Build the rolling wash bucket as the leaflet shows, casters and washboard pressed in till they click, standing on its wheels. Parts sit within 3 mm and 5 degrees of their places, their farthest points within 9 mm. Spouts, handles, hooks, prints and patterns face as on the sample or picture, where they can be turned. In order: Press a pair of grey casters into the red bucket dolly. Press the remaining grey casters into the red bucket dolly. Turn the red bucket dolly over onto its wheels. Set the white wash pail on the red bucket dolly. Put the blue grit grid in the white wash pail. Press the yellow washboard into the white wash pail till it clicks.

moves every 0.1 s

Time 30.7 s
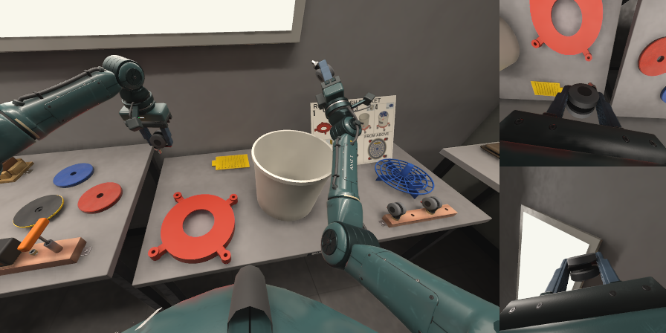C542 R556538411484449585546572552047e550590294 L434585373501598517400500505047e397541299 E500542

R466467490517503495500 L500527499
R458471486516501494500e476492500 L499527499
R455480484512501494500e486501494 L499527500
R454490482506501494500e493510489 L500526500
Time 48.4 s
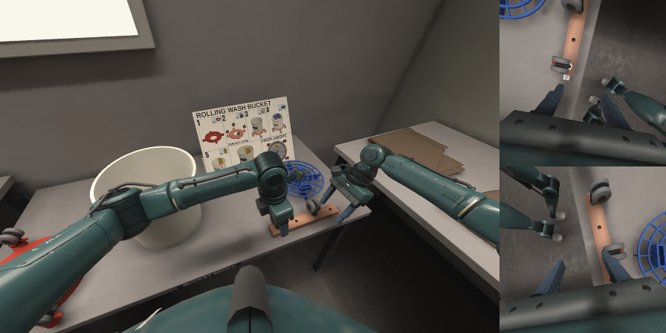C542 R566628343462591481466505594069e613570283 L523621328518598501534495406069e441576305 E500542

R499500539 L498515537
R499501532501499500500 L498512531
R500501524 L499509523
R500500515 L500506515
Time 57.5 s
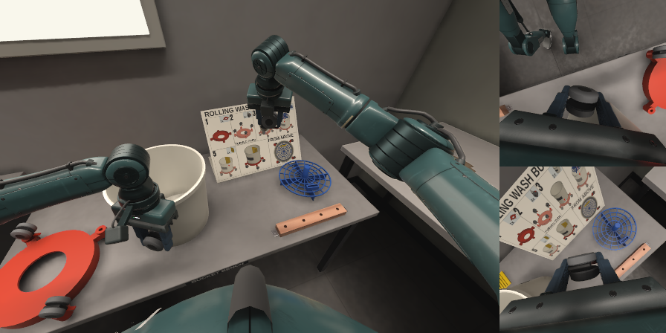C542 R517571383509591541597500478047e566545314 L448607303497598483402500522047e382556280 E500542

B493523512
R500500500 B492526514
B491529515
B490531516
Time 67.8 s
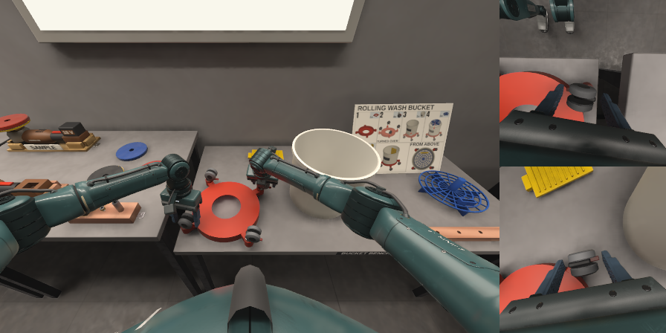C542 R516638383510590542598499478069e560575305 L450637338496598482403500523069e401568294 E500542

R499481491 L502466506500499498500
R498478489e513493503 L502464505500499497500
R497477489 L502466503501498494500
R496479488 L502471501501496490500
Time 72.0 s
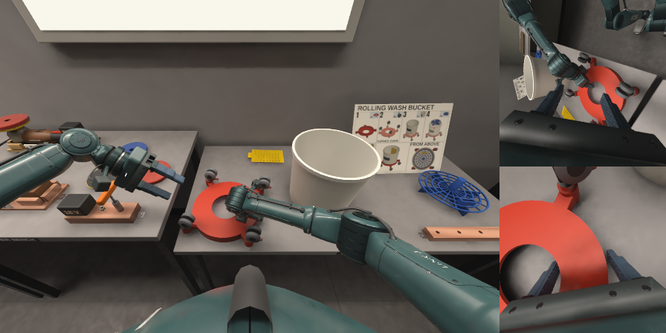C542 R501653356514591539594500466083e557586298 L453594335576565500435576498069e377560268 E500542

R500500500500500500460
R500500500500500500460
R500500500500500500490
R500500500500500500490
R500500500500500500490
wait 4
R500496500 L501496500500500499526
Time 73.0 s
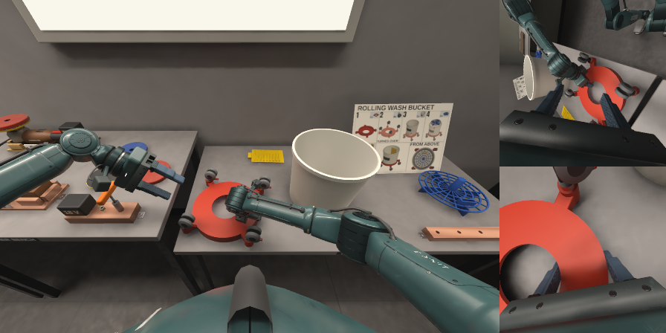C542 R501653356514591539594500466073e557586298 L453594335576565500435576498069e377560268 E500542

R500492500 L501491500500499498500
R500484500499500501500 L502482500501498497500
R499477499499500504500 L503475500501498495500
R498472497498501508500 L505468499501498494500
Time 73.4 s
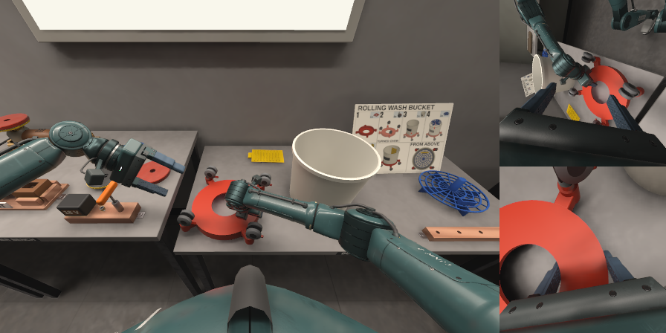C542 R502647355514592537594499466073e559585299 L454586335579561502439579497095e376559267 E500542

R499470493496502511500 L506464499501497493500
R499471490493504514500 L506461500501497492500
R499474489491505516500 L505461500501497492500
R499476488490505517500e523499497 L505462500501497493500e498491499
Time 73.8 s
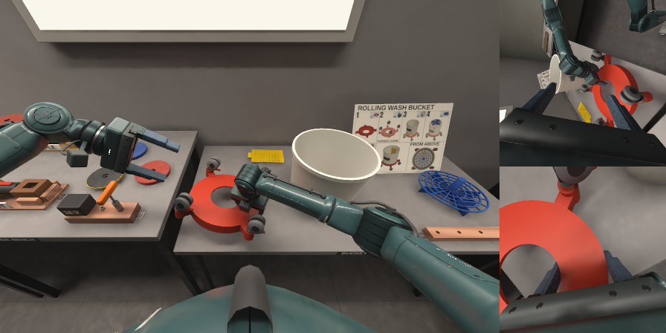C542 R502637351499597524591511460073e566584299 L457570335585552507448585496095e375556266 E500542

R499476487490505517500e523500496 L505462500501498493500e498491500
R498475486490505518500e521502494 L506461499501498492500
R498477485490505518500e520505492 L506462499501497492500
R497476486491505517500e518505491 L505462500500497492500
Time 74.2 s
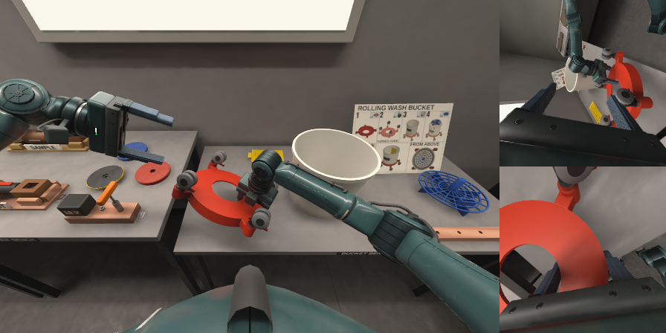C542 R502629345481598510585522452073e574584297 L459556335589544510456590495095e374553266 E500542

R497476486491504517500e516506491 L505462500500498492500
R496476485490504517500e515506491 L505461500501498492500
R497476485490504517500e514507490 L506462499501498492500
R496476485490505517500e512507489 L508464499501498492500
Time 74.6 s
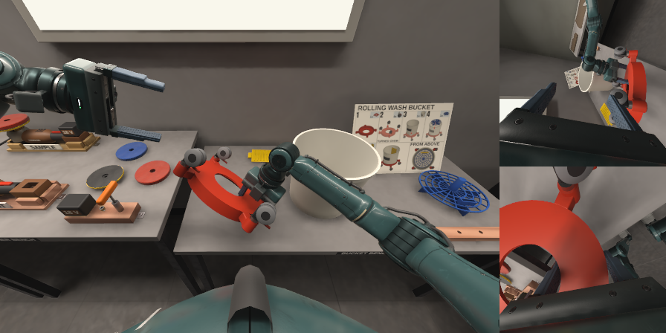C542 R500619338457590495574532441073e579587294 L461539335594533513468595494095e375551268 E500542

R496477485490505517500e511508488 L511469498500498492500
R495480484490505517500e510510486 L517476497500498492500
R495482485491505517500e509512485 L523483496501497492500
R494483485491504517500e508513484 L527494497501497492500
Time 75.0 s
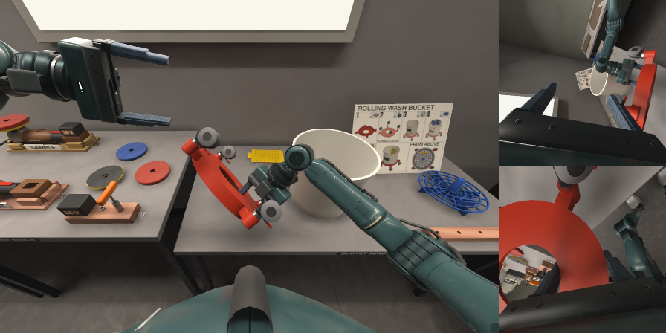C542 R498612332437577486561537430073e583590289 L469530334596522517479598494095e376551270 E500542

R495484484491504516500e507513483 L527504497501497492500
R494484484491504516500e506513482 L523514497501497493500
R494484484491504516500 L517521497501497493500
R494485484491504517500 L511528498501497493500
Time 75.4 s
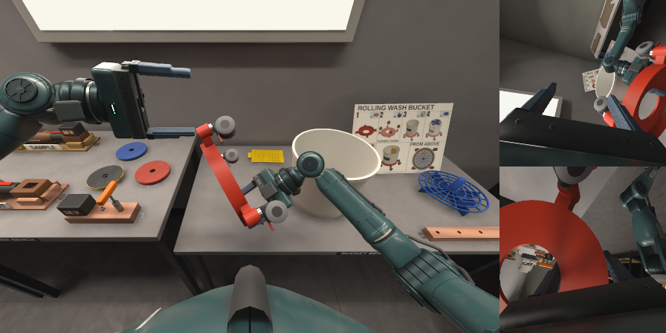C542 R496607326423561480550537421073e585596282 L477535333597513521488599494095e376556270 E500542

R494486485491505516500 L507532499501497493500
R493487485491505516500 L506534499501497493500
R492488484491505516500 L506535499500497492500e508533488
R492489484491505516500 L506535499500498492500e513542487
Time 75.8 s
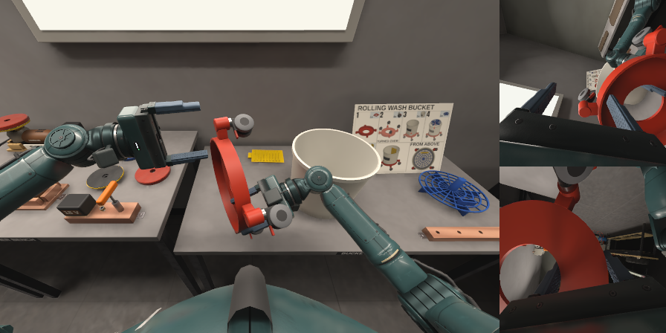C542 R493602320410538478535533412073e585602273 L480548333597502525499600495095e378566265 E500542

R493489485491505516500 L505535499501498493500e519547485
R494488485491504516500 L505534499501497493500e524549482
R495488485492503516500 L506534499500497493500e528548480
R496489487493502514500 L505531499500498493500e529542481
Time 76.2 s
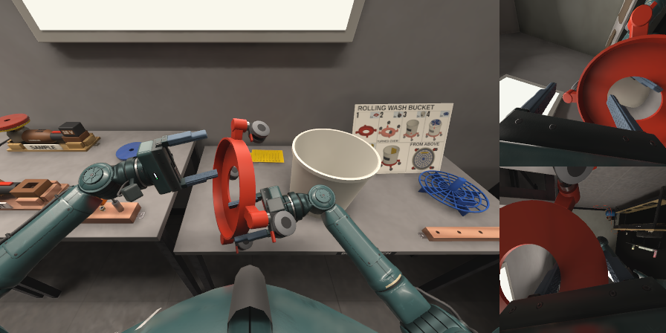C542 R491598313402511481521523405073e583608262 L482564333595490529511599496095e387586258 E500542

R497490490495501512500 L504526500501499494500e528535483
R498492492497501509500 L503519499501499496500e523525487
R500494495500501506500 L502513499500499497500e516516491
R500496497502500504500 L501506499e508507495
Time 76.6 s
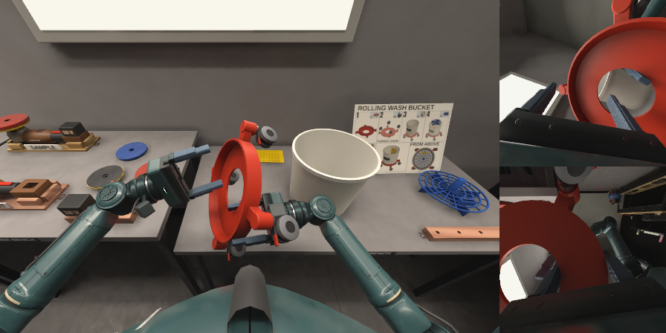C542 R490596311402499483517519403073e581610256 L483571333594484530518598497095e397598252 E500542

Le503502499
hold
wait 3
R500498499
hold
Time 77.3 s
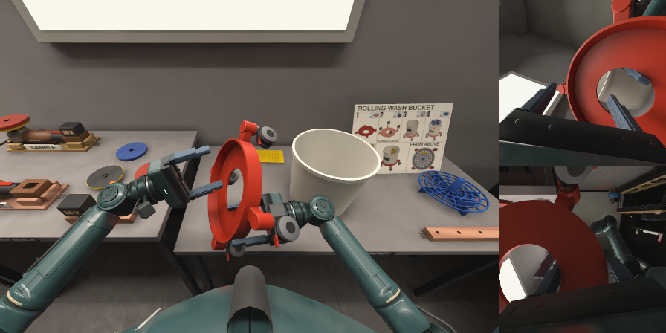C542 R490596310402498482517519403073e580610255 L483572333594484530517598497095e397598251 E500542

hold
hold
L505499501500500500506
L511498501
L519496503500499500500
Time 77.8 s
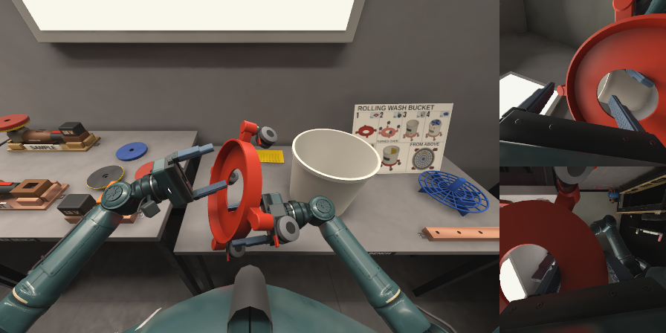C542 R490596310402498482517519403073e580610255 L486571333594484530517598497101e398599253 E500542

L524494504
L526494505
L524495506
L522496507e509500517
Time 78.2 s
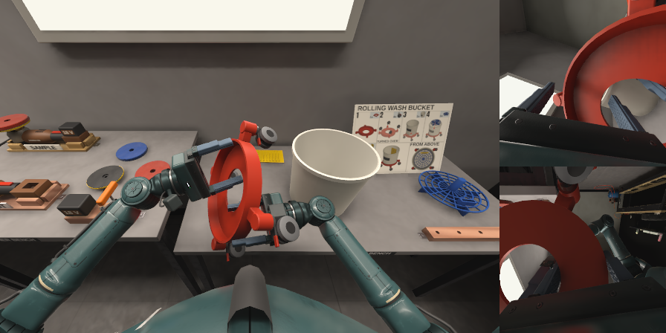C542 R490596310402498482517519403073e580610255 L497569336594484531518598497101e402600259 E500542

L521496507e508499517
L520496507e509499516
L518497506e509500514
L514498504e507500510
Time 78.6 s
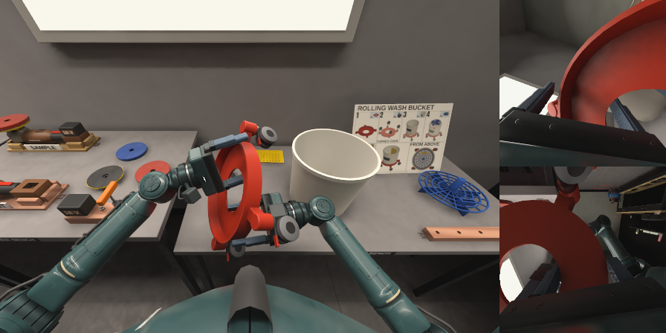C542 R490596310402498482517519403073e580610255 L504568338594484531518598497101e406599266 E500542

L510498502e504499507
L505498501e502499503
R500498499 Le500500501
hold
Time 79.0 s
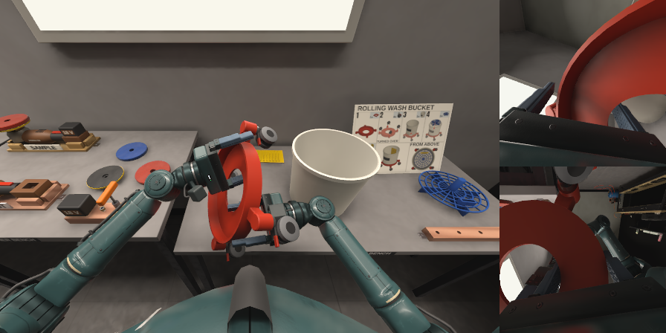C542 R490596310402498482517519403073e580610255 L506567339594484531517598497101e408599268 E500542

L500500499501500500460
L500500499501500500460
L500500500500500500460
L500500500500500500460
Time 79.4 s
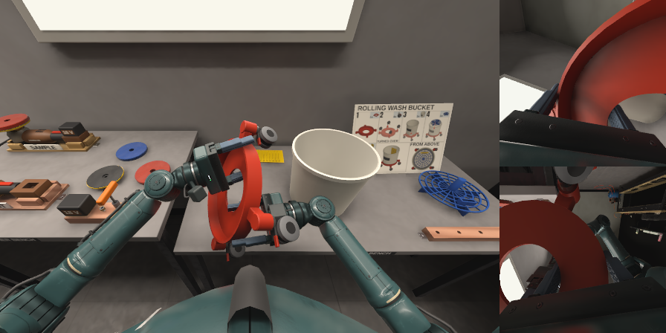C542 R490596310402498482517519403073e580610255 L506567339594484531517598497079e408599268 E500542

L500500500500500500460
L500500499500500500490
L500500499500500500490
L500500499500500500490
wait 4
R500499500500500500521
hold
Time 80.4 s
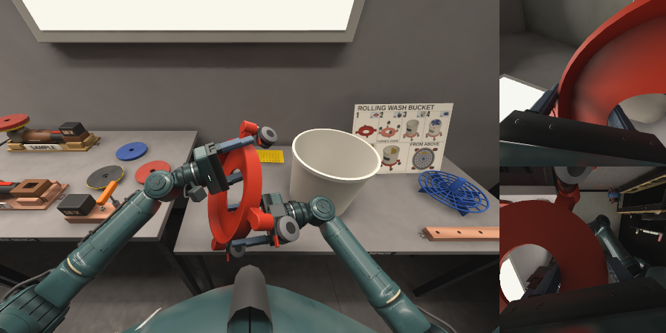C542 R490595310402498482517518403076e580610255 L506568339594484531517598497079e408599268 E500542

R500500500501500500500
hold
hold
hold
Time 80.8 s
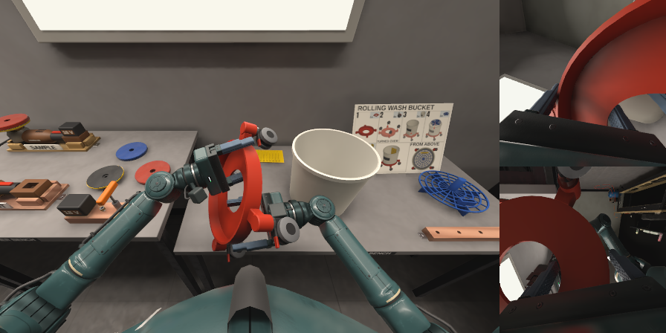C542 R490595310402498482517519403094e580610255 L506568339594484531518598497079e408600267 E500542

hold
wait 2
R505500500 L499498500
R512500502
R521500504 L498499499
